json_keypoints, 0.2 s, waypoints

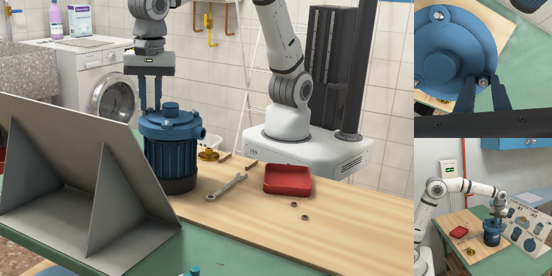R 617 -1 198, 0 0 -100, 72 -70 0, 21. Base. Camera 1234 792 493, -67 -66 -35, -71 71 3
{"arm": {"points": [617.2, -1.1, 317.5, 602.7, 13.8, 197.6, 632.1, -14.8, 197.5]}, "base": [0.0, 0.0, 0.000]}

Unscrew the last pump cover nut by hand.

{"arm": {"points": [618.0, -1.1, 317.5, 604.4, 14.6, 197.5, 632.2, -15.7, 197.5]}}
